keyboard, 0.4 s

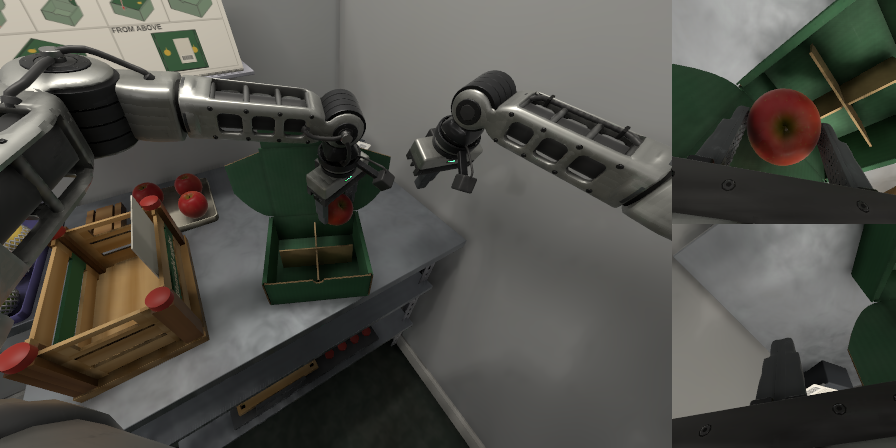R 182 324 439, -8 92 38, -97 2 -26, 0. L 2 358 398, -2 98 21, -70 13 -70, 68. Base. Head 13 46. Camera 498, 0 72 70, 100 0 0

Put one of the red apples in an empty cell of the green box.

R> z4 L> f20 x5
